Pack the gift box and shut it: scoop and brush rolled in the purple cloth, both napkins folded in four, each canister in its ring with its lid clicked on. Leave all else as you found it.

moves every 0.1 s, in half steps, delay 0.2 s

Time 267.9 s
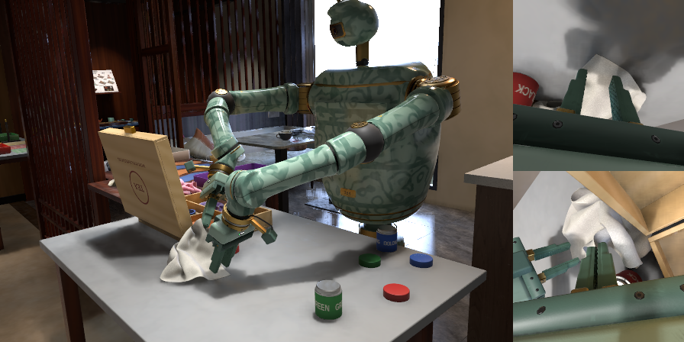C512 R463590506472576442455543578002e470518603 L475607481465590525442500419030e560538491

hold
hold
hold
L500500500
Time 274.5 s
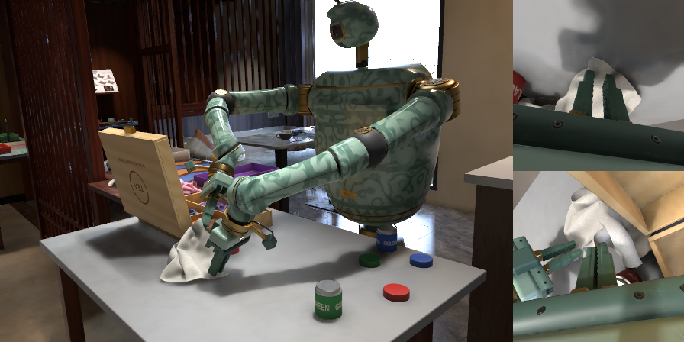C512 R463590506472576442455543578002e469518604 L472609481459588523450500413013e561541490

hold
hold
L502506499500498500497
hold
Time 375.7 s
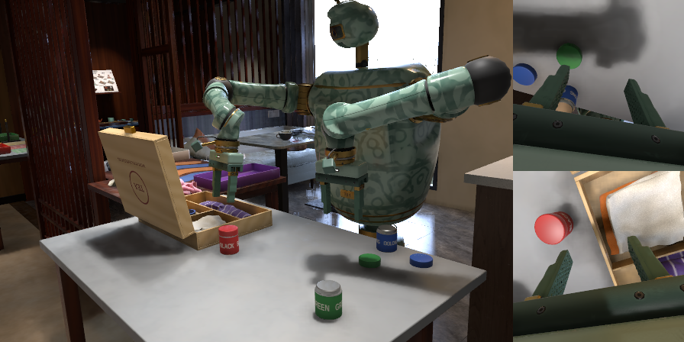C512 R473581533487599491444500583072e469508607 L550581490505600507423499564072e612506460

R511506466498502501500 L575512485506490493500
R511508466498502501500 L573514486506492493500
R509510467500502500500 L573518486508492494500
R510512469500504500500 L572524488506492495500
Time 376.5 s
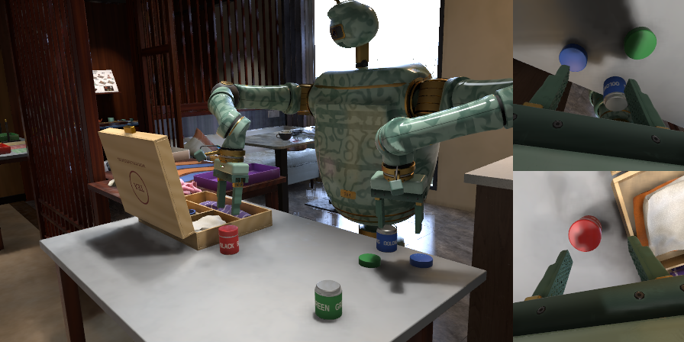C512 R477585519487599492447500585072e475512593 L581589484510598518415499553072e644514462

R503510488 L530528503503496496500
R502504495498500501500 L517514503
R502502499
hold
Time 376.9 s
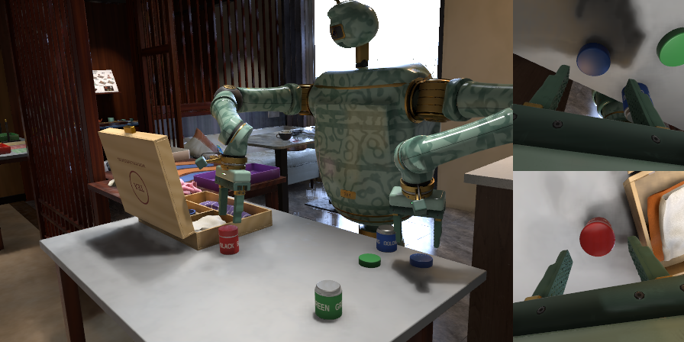C512 R478588515487599493448499585072e477515588 L591597484512597521413500549072e651518465

hold
hold
R498504501 L502506499
R496512500500500500496 L503514501498498501496
R495522498 L505524502
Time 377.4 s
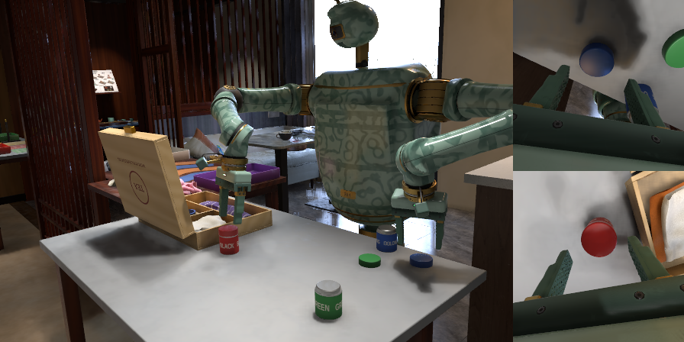C512 R478589514486599492448500585072e477515588 L591598484512597522413500549072e652519465

R495528498499500498494 L505530502
R495532498 L505530502
R496532500 L504528503500500500496e497516499
R498526501 L501522502
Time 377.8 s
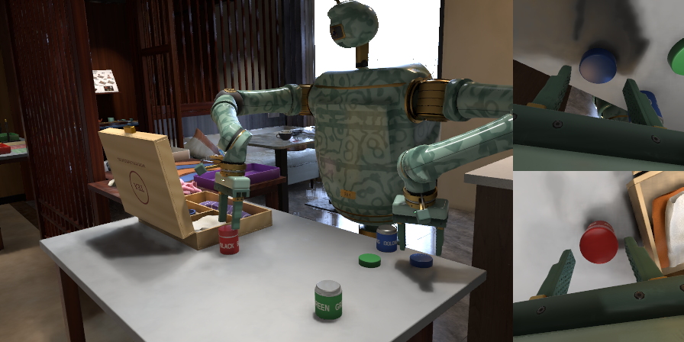C512 R477593514487599492448500585065e477518587 L592603484512597521412500548068e651520465

R500518500 L501516502
R502508499 L500506500
hold
hold
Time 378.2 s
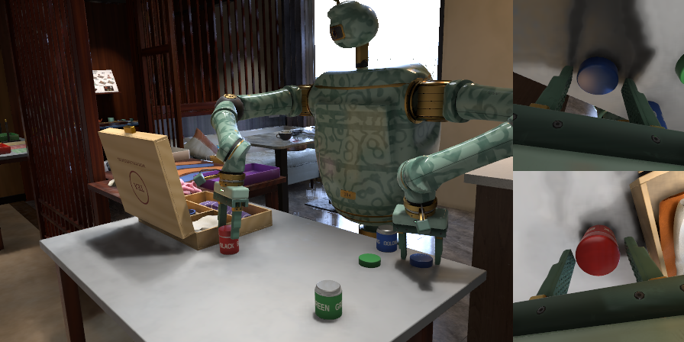C512 R476599514487599492448500585065e478522587 L592607485512597521412500548064e650522464

L501500502
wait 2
R500498500500500500460 L500498500500500500460
R500498500500500500460 L500498500500500500460
R501498502500500500460 L500500500500500500490
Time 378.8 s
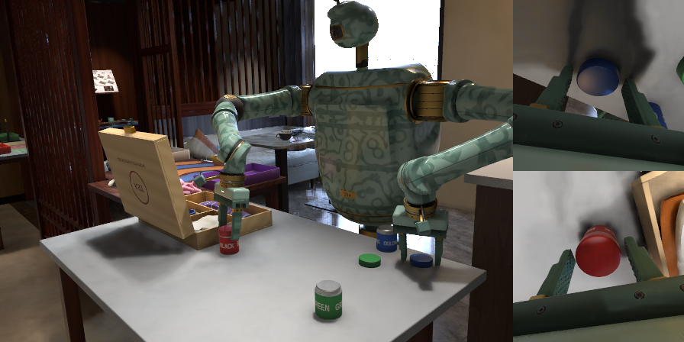C512 R477599514487599492448500585065e478522587 L593608485512597521412500548064e650522464

R501498502500500500490 L501500502500500500490
R500498500500500500490 L501500502500500500490
R500498500500500500490
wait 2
R501486502 L500490500
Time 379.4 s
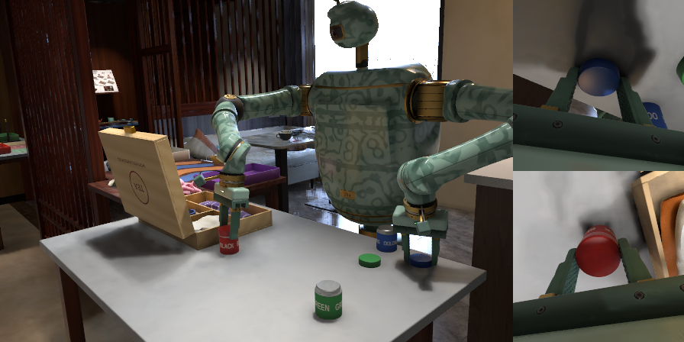C512 R476599514487599492448500585050e478522587 L592608485512597521412500548050e650522464

R501470502 L500482500
R502452504 L500472500
R500440509500502500500 L500464500
R490442522500506500500 L499460503
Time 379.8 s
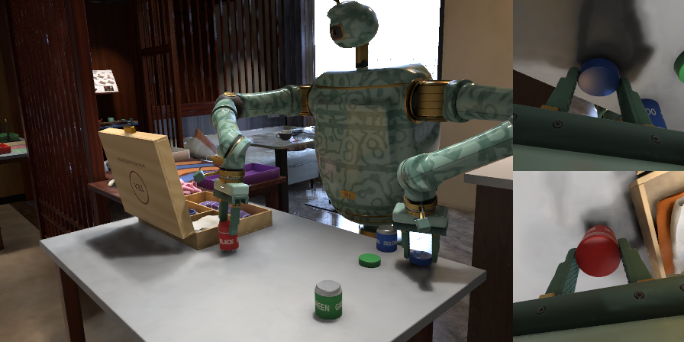C512 R476597514487599492448500585050e478520587 L592606485512597521412500548050e650522464

R481452535500508500500 L495460504
R473464546500508500500 L496464506500500500500
R470470549500510500500 L494468507
R466474551502510499500 L494472507
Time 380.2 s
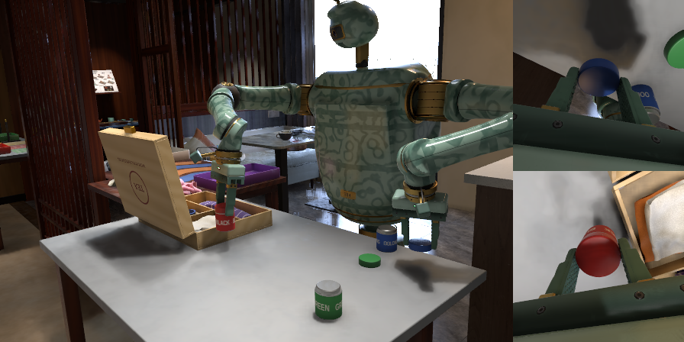C512 R475585518487599492451501587050e475513592 L592599485512597521412500548050e653521466

R465478552503510501500 L494474507
R462484551501512502500 L495480509
R462488551500512500500 L495486509
R459492550500512500500 L493488510
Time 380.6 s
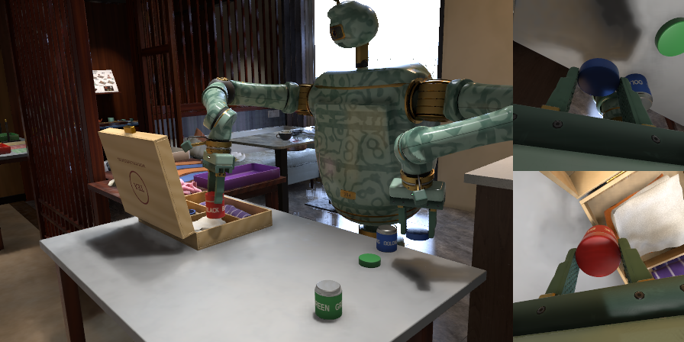C512 R466579530486599493458500591050e470509603 L591592486511597521412500548050e653519466

R459494550500512500500 L493490508
R459496550500510500500 L493494508
R459498550500510500500 L495496509
R457498549500512500500 L495496509
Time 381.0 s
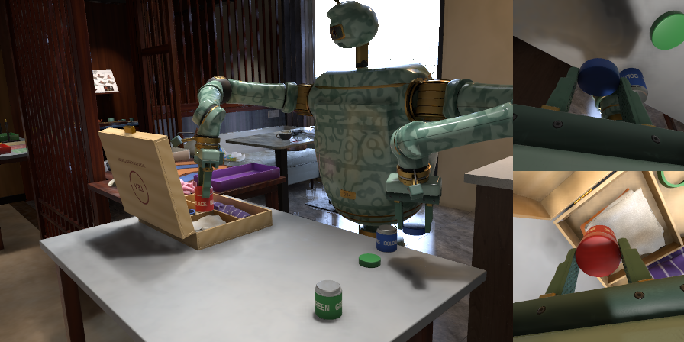C512 R458578541485599494467501594050e468507613 L589590488512597521412500548050e652519465

R457498549500512500500 L495496509
R457498549500510500500 L493496510
R458498548500510500500 L493496510
R458498548501512502500 L495496509
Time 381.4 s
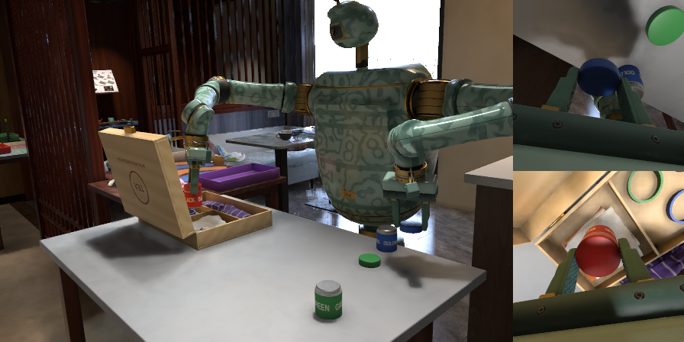C512 R448578551485599495474501597050e466507623 L588589490512597521412500548050e650518464

R457498549503512501500 L495496509
R457500549500510500500 L493498510
R457502549500510500500 L494498511
R456502547500512500500 L494496511
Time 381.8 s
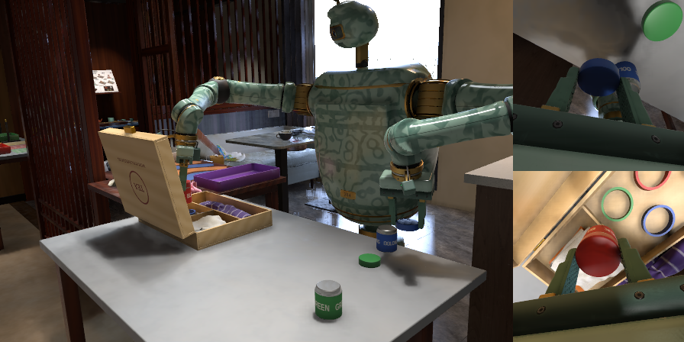C512 R439578562485599497482500598050e466508631 L586588492512597521412500548050e649518464

R455502545500512500500 L493498512
R454506544500510500500 L493500512
R453510542500510500500 L491500513
R451510543501510502500 L491498513
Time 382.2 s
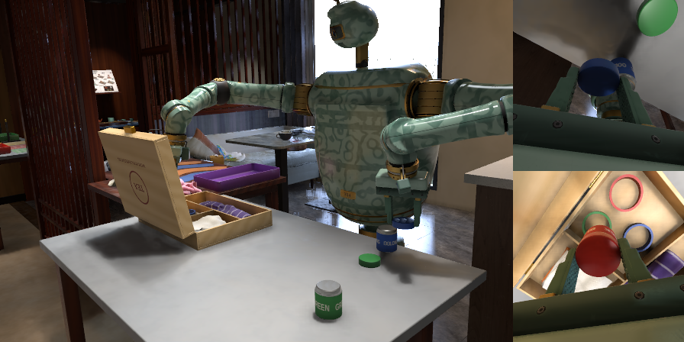C512 R429579572485599498490501600050e466509637 L585588494512597521412500548050e646518463

R452512540501508502500 L492500515
R456520538500508500500 L492500515
R462528533500508500500 L493502514
R474530521499506503500 L494502511
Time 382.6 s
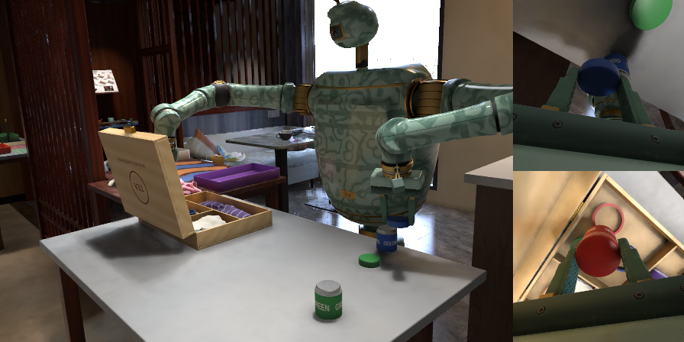C512 R419582581485599499497500600050e466511640 L583588497512597521412500548050e643518462

R487528510499504503500 L497502508
R495516503
hold
L500498500
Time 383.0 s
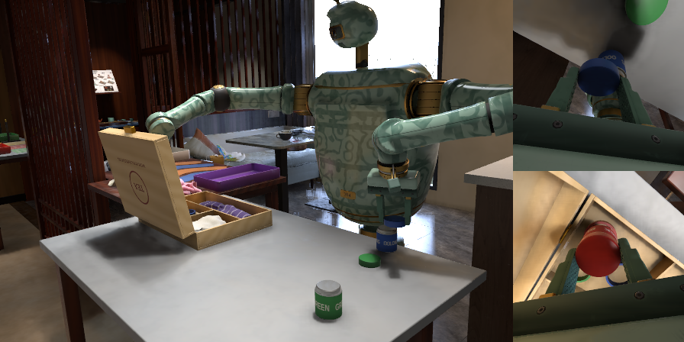C512 R414588585484599500501501600050e466515640 L582589499512597521412500548050e640518461

hold
hold
R501498502
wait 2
L501500506
R502500499 L499502512
R502504499501500497500 L497504517e483494497
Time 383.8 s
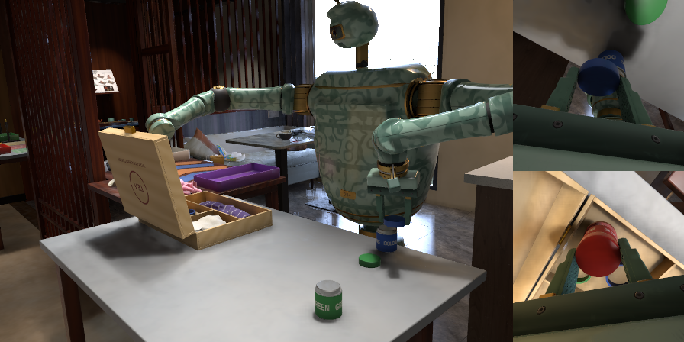C512 R414589585484599500501501600050e465515640 L581589499511597521412500548050e640518461

R502506499 L494504520
R503506501 L495504522
R504508500 L496506524
R504508500 L497508521
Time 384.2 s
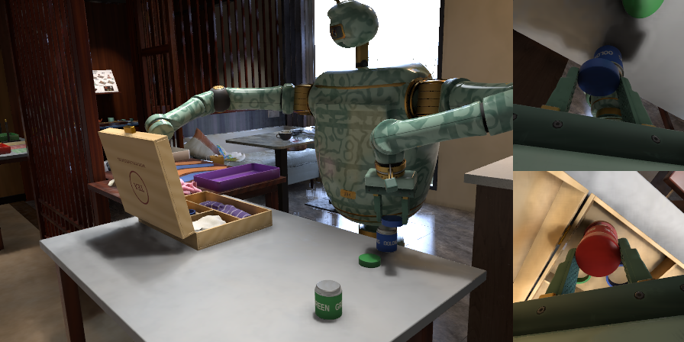C512 R414589584485599500501500600050e465516639 L580589502512597521412500548050e637517460

R502510499 L497512517
R502510499 L499512512
R502506499 L500510509
hold
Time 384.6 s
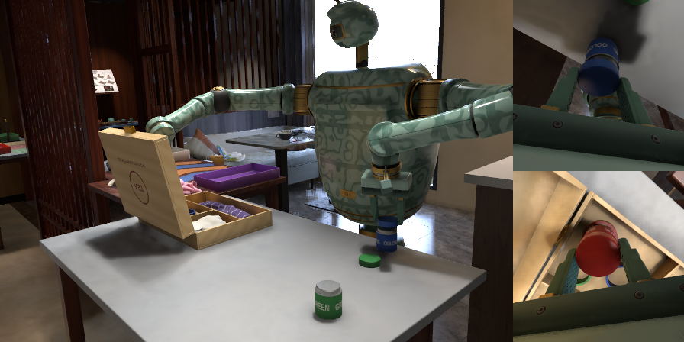C512 R414591584485599500501500600050e465517639 L580591506512597521412500548050e633518459

R501500502
hold
hold
hold
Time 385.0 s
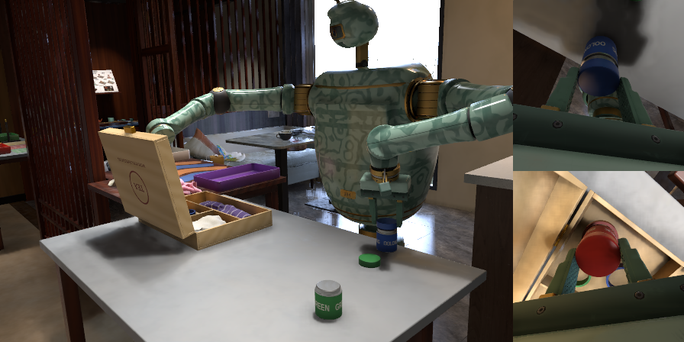C512 R414593584485599500501500600050e465517639 L579593508511597521412500548050e632519459

hold
R500500500
R500504500
R500506500
R500506500
R500506500
R501508502
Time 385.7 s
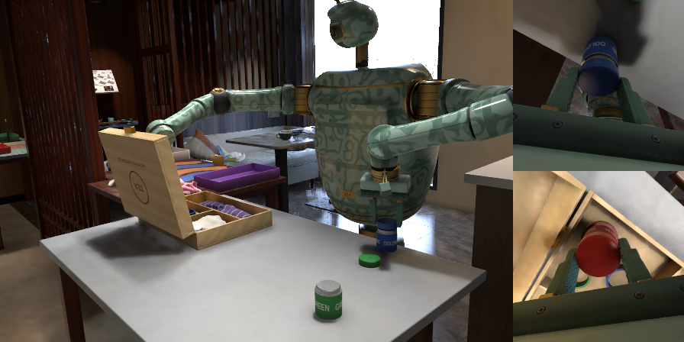C512 R414594584485599500501500600050e465518638 L579593508511597521412500548050e632519459

R501508502
R500506500
R500506500
R500508500
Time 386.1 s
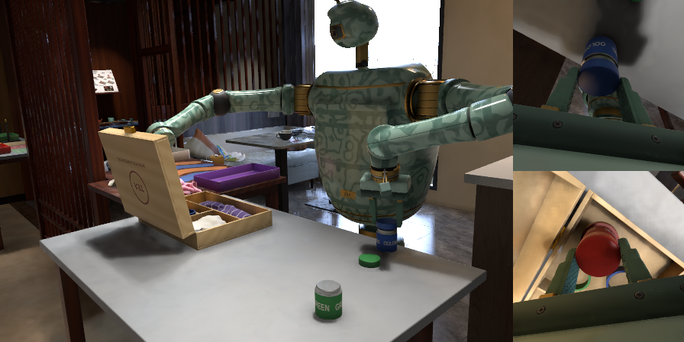C512 R414596584485599500501500600050e465519638 L579593507511597521412500548050e632519459

R501508502
R501508502
R500506500
R500498500
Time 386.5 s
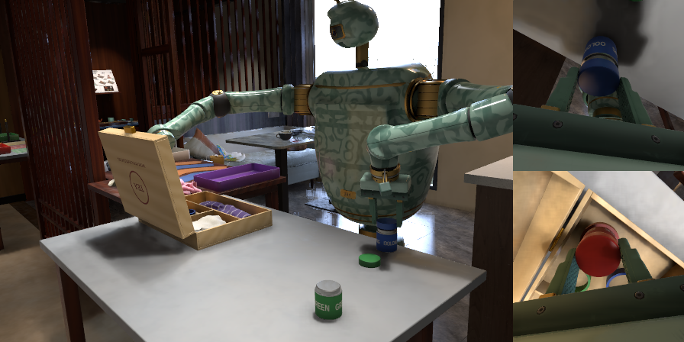C512 R414598584485599500501500600050e465520638 L579593508511597521412500548050e632519459

hold
hold
hold
hold
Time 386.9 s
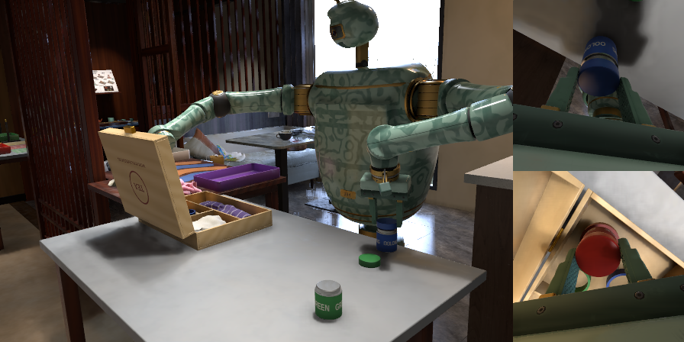C512 R414598584485599500501500600050e465520638 L579593508511597521412500548050e632519459

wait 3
L500502500
L500504500
L501506502
L501506502
L503506501
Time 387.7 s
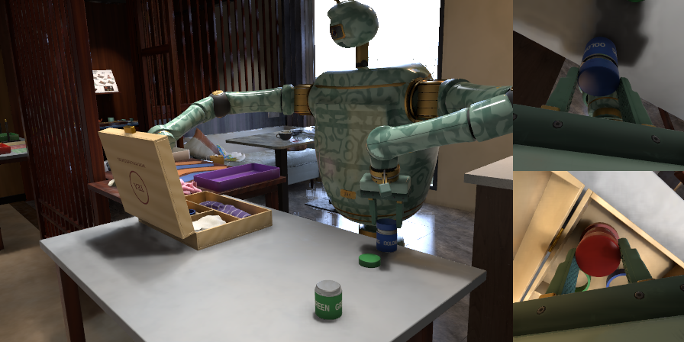C512 R414598584485599500501500600050e465520638 L579594507511597521412500548050e631519459

L502506499
L500506500
L500506500
L501506502
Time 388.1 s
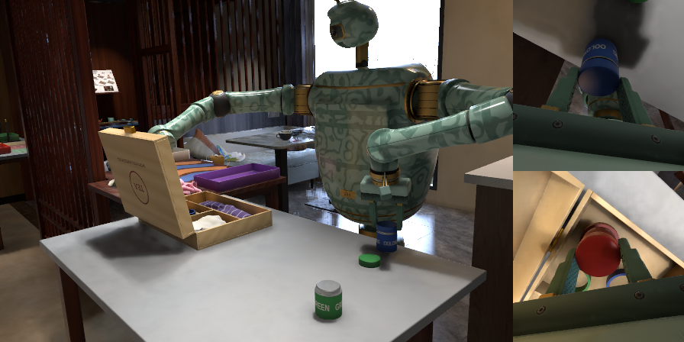C512 R414598584485599500501500600050e465520638 L579595507511597521412500548050e631520459

L500500500
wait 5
L501500502
L501504502
L501508502
L503512501
hold
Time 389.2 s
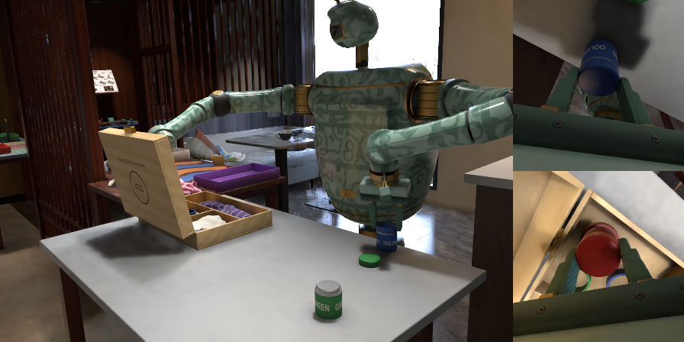C512 R414598584485599500501500600050e465520638 L579595508512597521412500548050e631520459

L500512500
hold
hold
L500512500
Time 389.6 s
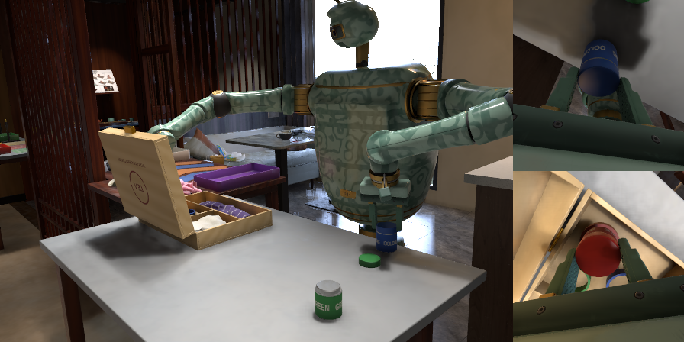C512 R414598584485599500501500600050e465520638 L579596508512597521412500548050e631520459

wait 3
R500498500500500500510 L500506500
L500502500
L500498500
L501494502
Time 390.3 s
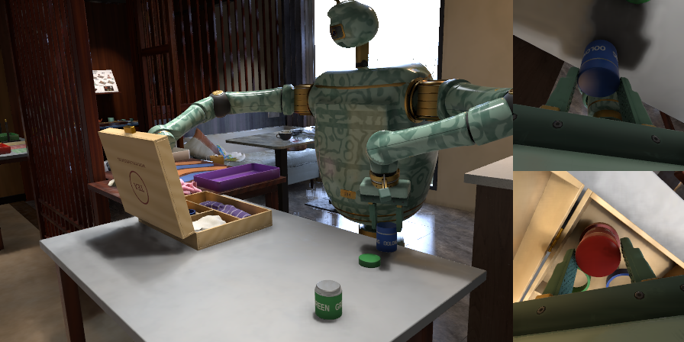C512 R414598584485599500501500600060e465520638 L579596508512597521412500548050e631520459

R502492499 L501492502
R503482501 L501490502
R503472501 L502490499
R504466500500500500504 L502492499
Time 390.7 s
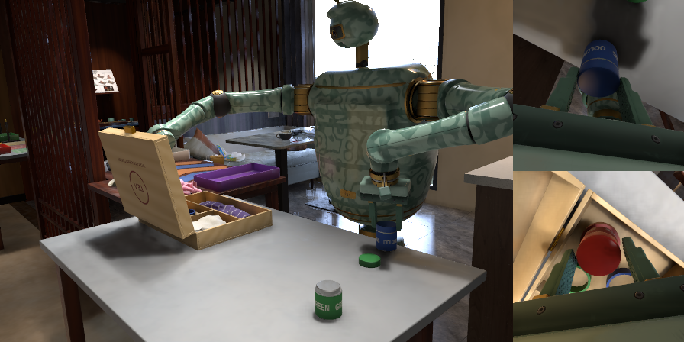C512 R414597584485599500501500600060e465519638 L579595508511597521412500548050e631520459

R507462501
R513460500
R519462498 L501498502
R524468495502500499504
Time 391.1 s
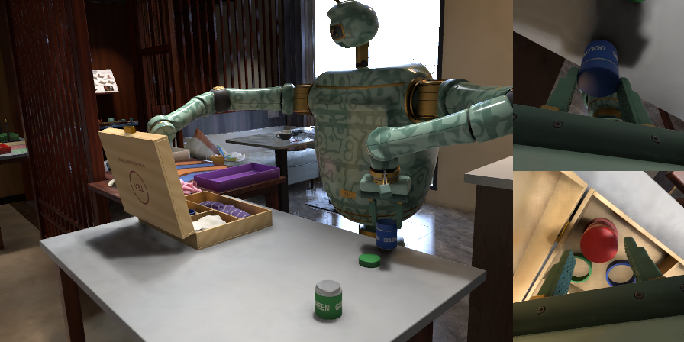C512 R415589584485599500501500600064e465516640 L579594508511597521412500548050e631520459

R522478496 L500498500
R519486498
R511494499
hold
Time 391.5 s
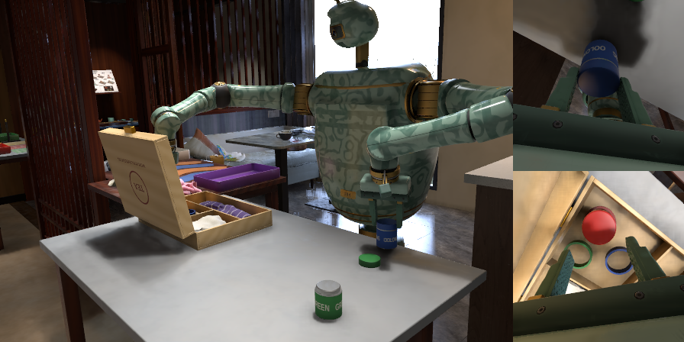C512 R420583583485599500501500600068e466512642 L579594508511597521412500548050e631520459

hold
L501504502
L501508502
L502510499
L502508499
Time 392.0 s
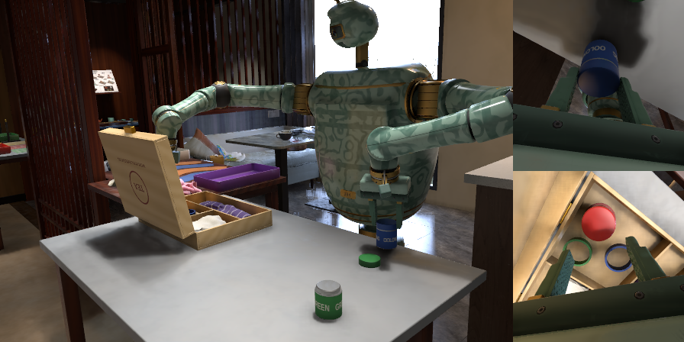C512 R421583583485599500501500600068e466512643 L579594508511597521412500548050e631520459

hold
L500500500500500500516
hold
hold
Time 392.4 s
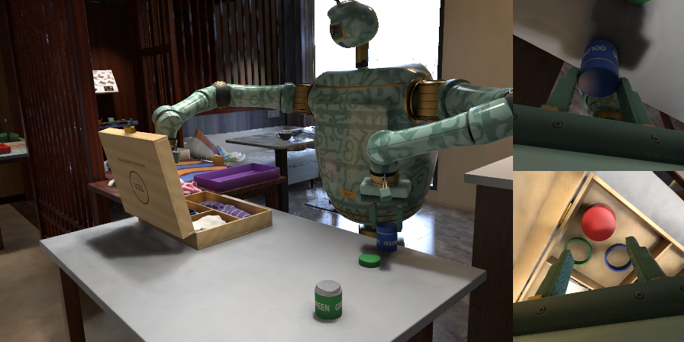C512 R421583583485599500501500600068e466512643 L579596508512597521412500548050e631521459

hold
L501500502
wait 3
R515492495499502498500 L499488498
R532484489498506496500 L498476496498500501503
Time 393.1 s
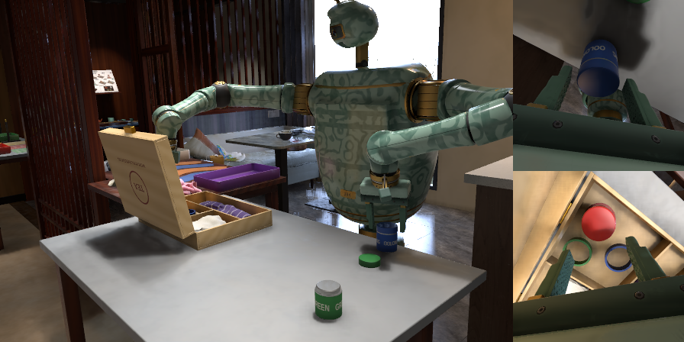C512 R421583583485599500501500600068e466512643 L579596508512597521412500548066e631521459

R551478481499510494500 L496468495496500502500
R566478476498514492500 L494466492496500502500
R572482471498514492500 L489472485495502503500
R571486469498516492500 L485484483494502505500
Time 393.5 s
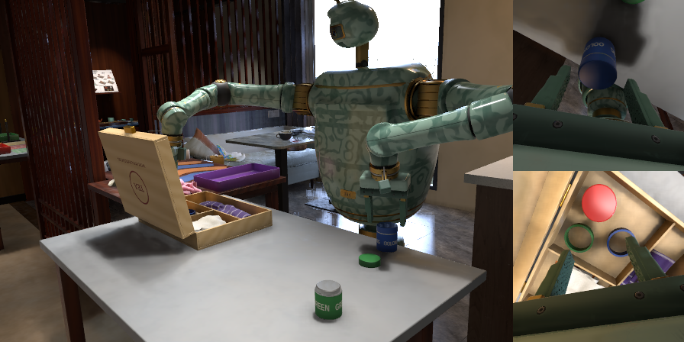C512 R427580581488599500506500600068e466510643 L579592507511597520412500548069e632519459

R572490466499516489500 L485492483492500506500
R572492466499516489500 L486494480491500504500
R573492468498518490500 L486494480491502504500
R572492466498518490503 L484494481489502505500
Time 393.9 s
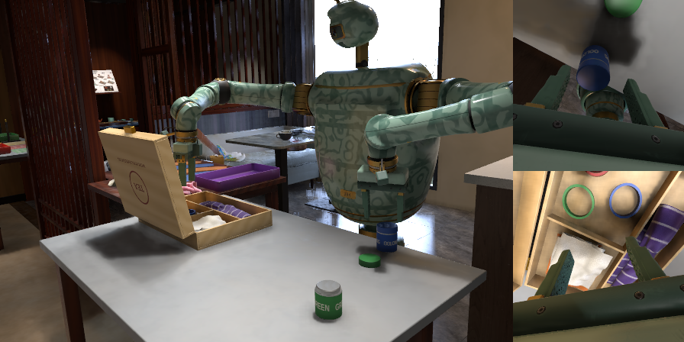C512 R444577573495600500519501598068e466509642 L576588503507599514413500548069e632516459

R572494466498516490500 L484496481489500505500
R572494466498516492500 L484500481490500507500
R574494465498518492500 L485504483490502507500
R574496465496518491500 L488506484490502507500
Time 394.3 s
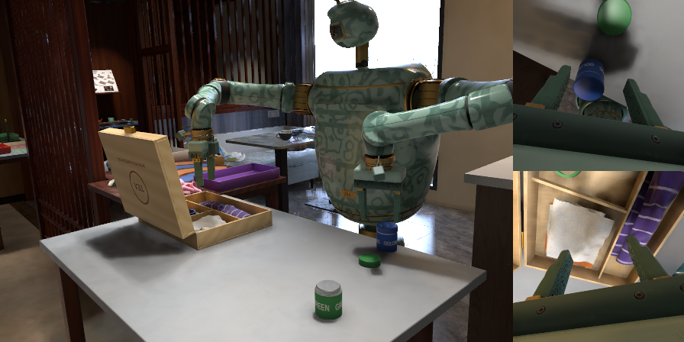C512 R460576566501600499532501595071e466509638 L572587498504600507413500549069e630515459

R573500468496518491500 L488510484489502505500
R571500469496518491500 L486512484489500505503
R571502467496518491500 L486516484488500508500
R572504464494518492500 L487520486488502508500
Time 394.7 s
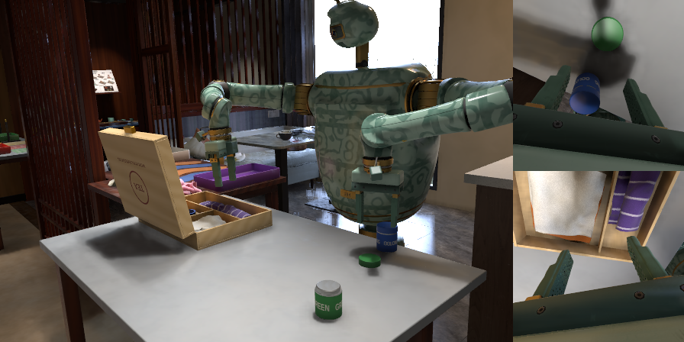C512 R473575559506600496543501590071e465510632 L570588495500600500413500550069e629515459

R574504465494520492500 L490522487488502508500
R572502466494520492500 L489522485488500508500
R571504467494518492500 L487520486488500508500
R569504468494518492500 L488518488488502508500
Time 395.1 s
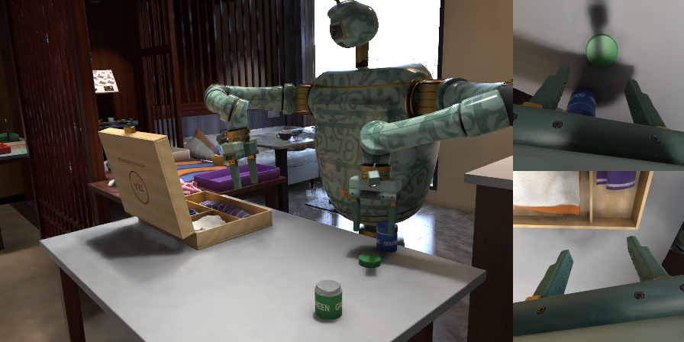C512 R491576551511599491557501582071e465513625 L566593491494599491414500551072e627517459

R556502474497516493500 L490516489489502505500
R543502482497510495500 L494512492493500503500
R522500490
R507500497
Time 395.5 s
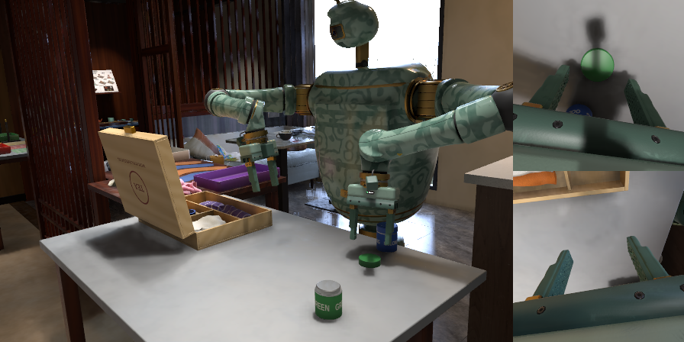C512 R504577544515598487567500574071e466517618 L564597489490598483414500551072e624519458

R503500501500502500500
R501500502
hold
hold
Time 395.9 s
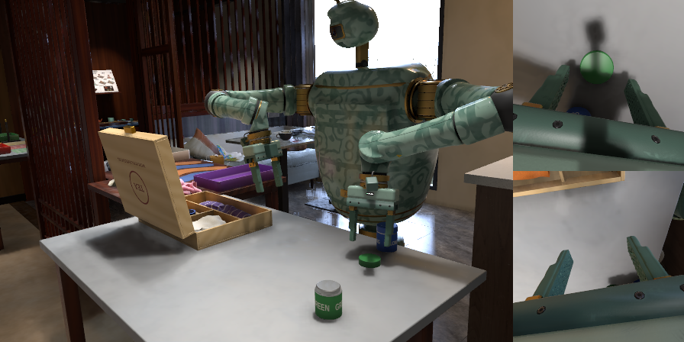C512 R506577543515598486568500573071e466518616 L564598488490598482414500551072e624519458

L500506500
L499514498498502501496
L498524496
L497530495
L498532496
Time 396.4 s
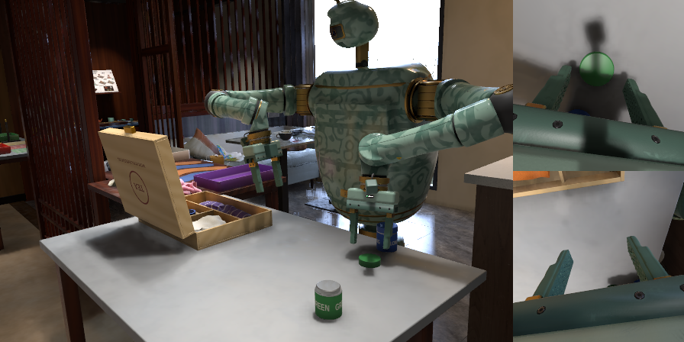C512 R506577543515598486568500573071e466518616 L563600488489598482414500552068e624520458

L501530497500500500496e491510500
L499524498
L500518500
hold
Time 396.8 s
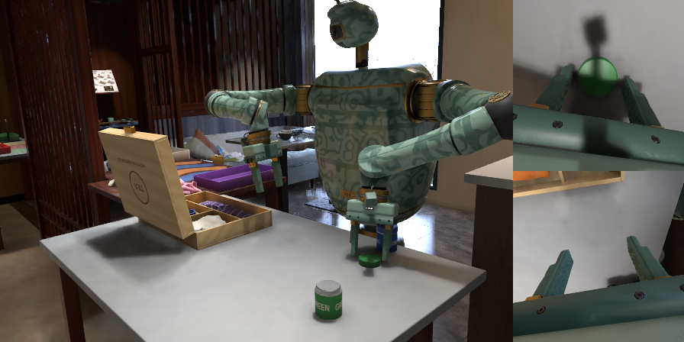C512 R506577543515598486568500573071e466518616 L563607487490598482414500552064e622523458

hold
hold
L500500500500500500460
L500500500500500500460
L500500500500500500460
